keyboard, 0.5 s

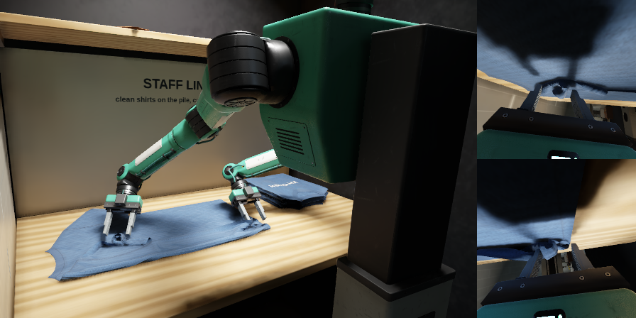R 79 459 1122, 42 61 -67, 84 1 54, 60. L -366 455 960, 1 67 -74, 100 0 2, 60. Base. Camera 493, 1 21 98, 100 -4 0

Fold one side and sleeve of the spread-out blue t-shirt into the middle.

R> a18 r50 w29 L> r52 w32
